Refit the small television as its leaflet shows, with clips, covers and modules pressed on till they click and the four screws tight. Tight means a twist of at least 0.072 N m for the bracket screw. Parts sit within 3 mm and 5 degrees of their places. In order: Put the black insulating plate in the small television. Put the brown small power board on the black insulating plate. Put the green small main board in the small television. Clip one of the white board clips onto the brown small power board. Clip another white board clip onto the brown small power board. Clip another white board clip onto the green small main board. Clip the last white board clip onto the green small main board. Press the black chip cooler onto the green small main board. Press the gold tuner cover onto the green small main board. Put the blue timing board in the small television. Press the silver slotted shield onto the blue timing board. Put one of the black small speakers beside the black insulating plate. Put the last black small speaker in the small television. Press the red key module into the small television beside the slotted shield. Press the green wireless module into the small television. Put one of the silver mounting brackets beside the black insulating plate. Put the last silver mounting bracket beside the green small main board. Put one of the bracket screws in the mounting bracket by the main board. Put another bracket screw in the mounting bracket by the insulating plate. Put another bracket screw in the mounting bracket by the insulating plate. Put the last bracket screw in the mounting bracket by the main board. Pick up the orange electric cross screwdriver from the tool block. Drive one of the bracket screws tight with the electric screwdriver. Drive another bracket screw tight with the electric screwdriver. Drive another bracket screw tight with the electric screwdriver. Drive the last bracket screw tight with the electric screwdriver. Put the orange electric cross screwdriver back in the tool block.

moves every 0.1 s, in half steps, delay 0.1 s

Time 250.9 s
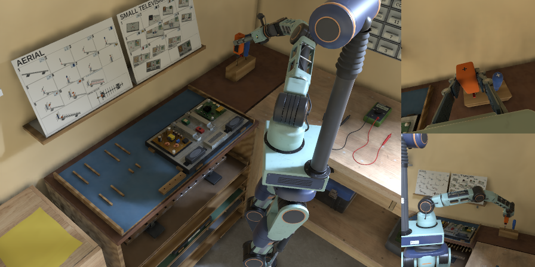C542 R556768725435558550562500579041e605699608

R467446453498486496500
R451472427498480493500
R440490409497474492500
R435502403497472492500
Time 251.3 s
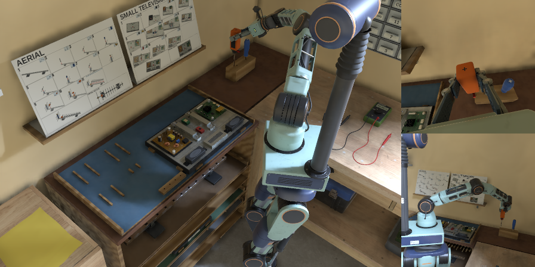C542 R548758713433561542552499585041e605685603

R435504400496470493500
R435502400497470494500
R433502399497470494500
R433502399497470497500
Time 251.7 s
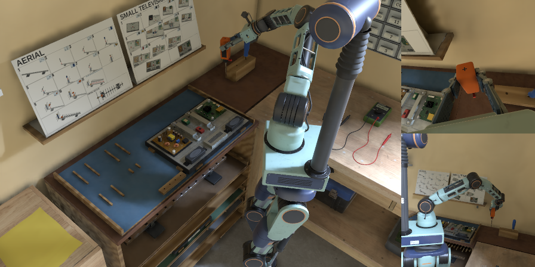C542 R533759692429565526533498594041e604675598

R433502399497468500500
R433502399497468500500
R436502402497470500500
R433500402497470503500
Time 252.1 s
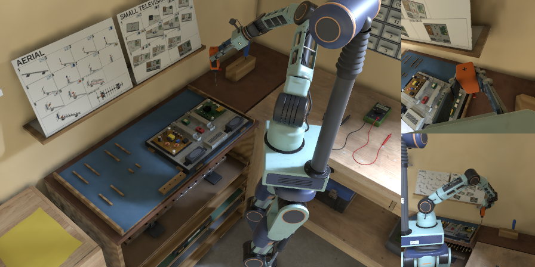C542 R519760670426566508511500599041e602670595

R436500402499470504500
R435502400499470507500
R435500400499470507500
R437500403499472507500
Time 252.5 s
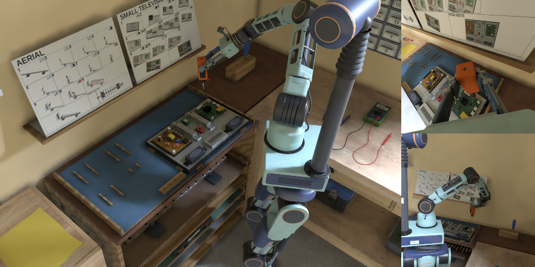C542 R505760649423564491489500599041e600667594

R440502406500472508500
R451504424499478510500
R464506445499484507500
R482510469499492504500
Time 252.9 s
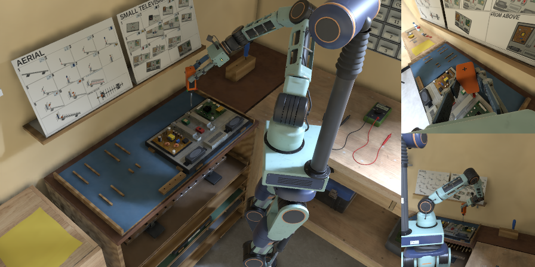C542 R493761630423559477471499596041e598669595

R493514488500496503500
R499512499
R501506501
hold
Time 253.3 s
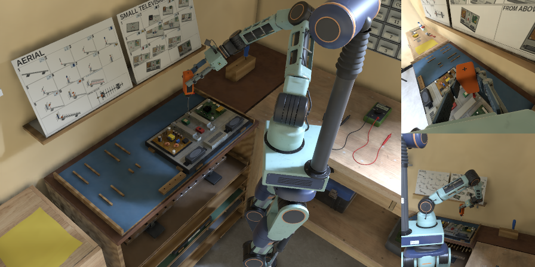C542 R491764628422557474468499595041e598672597

R500500500
R500500500
hold
hold
R503510500499500499500
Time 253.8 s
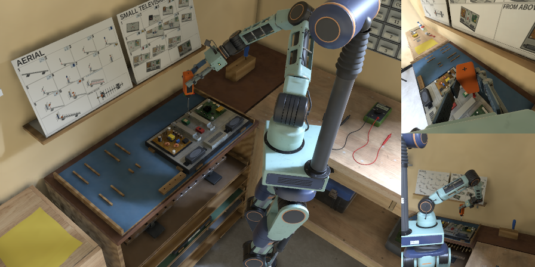C542 R491764628422558475468499595041e598672598

R504522501
R501524501
R500520500
R499518499
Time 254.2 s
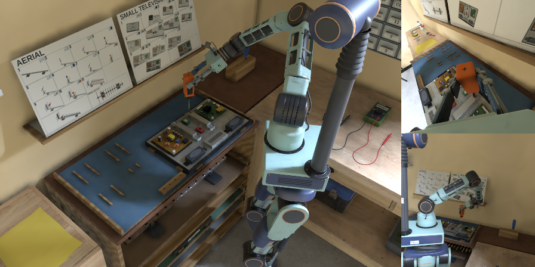C542 R491767628423558474468500595041e597674599

hold
hold
hold
R500516500
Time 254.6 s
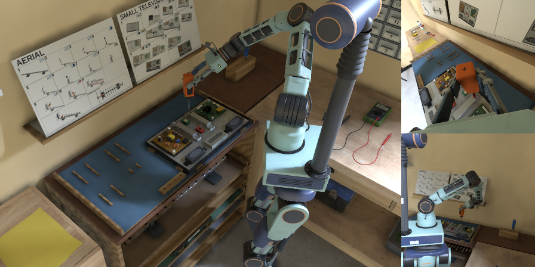C542 R491767628423558474468499595041e597674599

hold
hold
hold
hold
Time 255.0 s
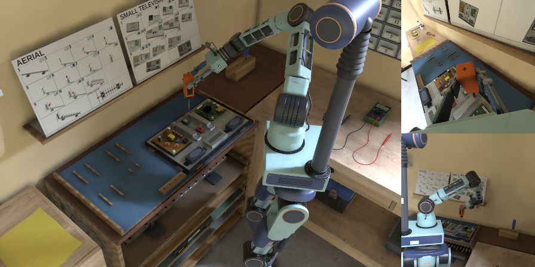C542 R491767628423558474468499595041e597674599

R500516500
hold
hold
hold
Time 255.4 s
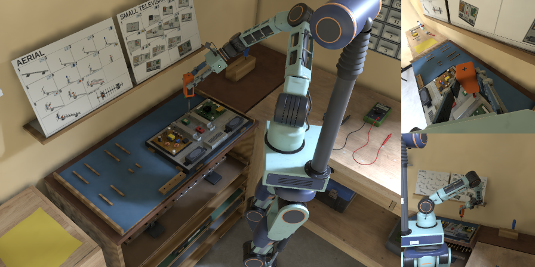C542 R491767628423558474468499595041e597674599

hold
R500516500
hold
hold
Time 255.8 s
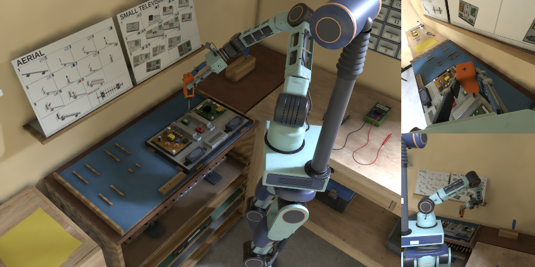C542 R491768628423558474468499595041e597674599

hold
hold
hold
R500516500
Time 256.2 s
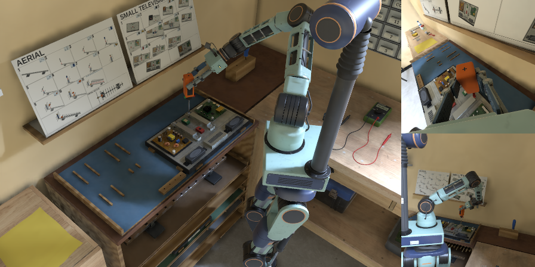C542 R491768628423558474468499595041e597674599

hold
hold
hold
hold
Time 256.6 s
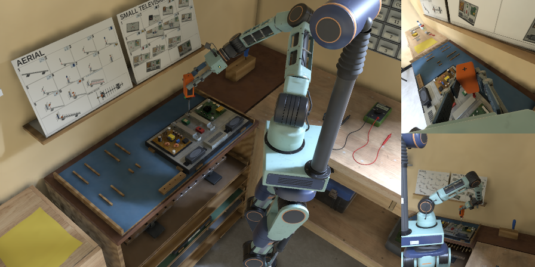C542 R491768628423558474468499595041e597674599

R500514500
hold
hold
hold
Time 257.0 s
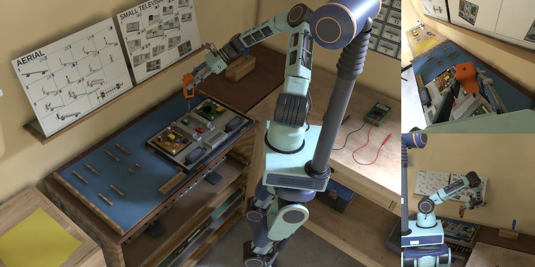C542 R491768628423558474467499595041e597675600

hold
hold
hold
R501516501
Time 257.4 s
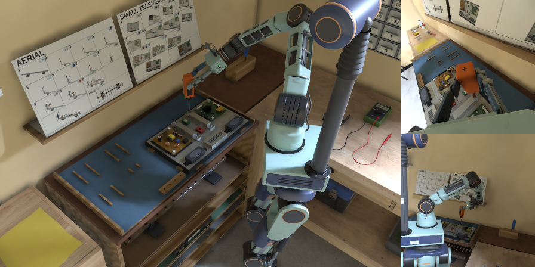C542 R491768628423558473466499594041e597675600

hold
hold
R500512503500500500500
R501506501500496500500
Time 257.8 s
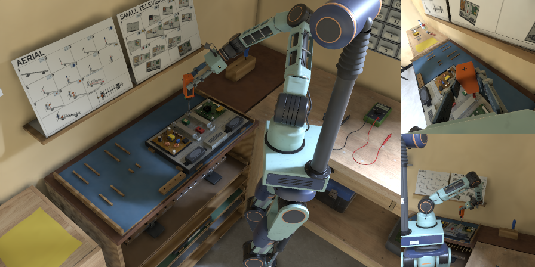C542 R491768628423558473466499594041e597675600

R501500501500494500500
R501492501500492500500
R496470493
R484452479
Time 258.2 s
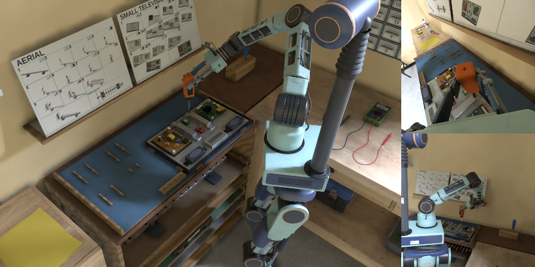C542 R491767628424558469462500592041e596676600

R457462449500504500500
R437486424500508500500
R434500421499508501500
R447502437499506501500
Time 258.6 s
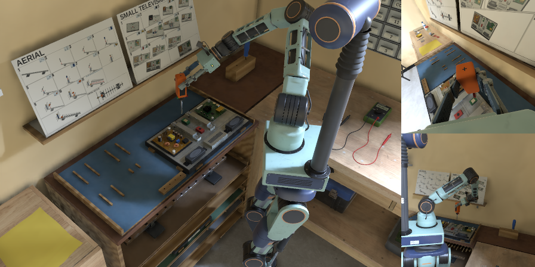C542 R481761616423558472465499594041e594669596

R469508463
R487512482
R497512494
R500508500
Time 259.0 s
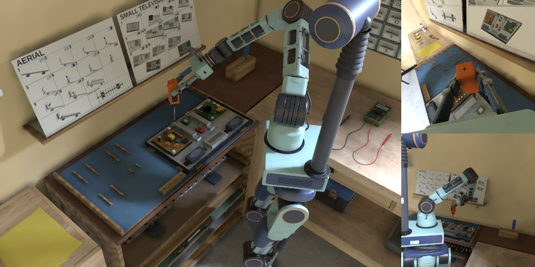C542 R475763609423557473467500594041e592669597

hold
hold
hold
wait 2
R501510501
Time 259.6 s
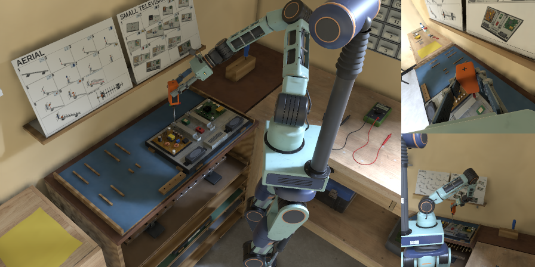C542 R475764609423557473467500594041e591670597

R503522503
R501524501
R500518500e493510507
R500518500
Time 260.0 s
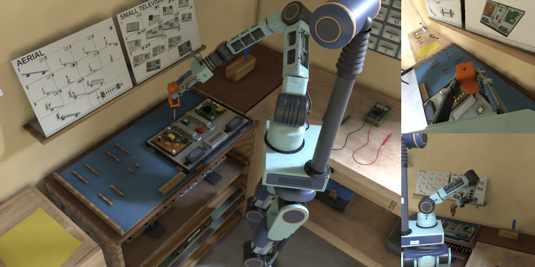C542 R475767609422557473467500594041e592672599

hold
hold
hold
hold
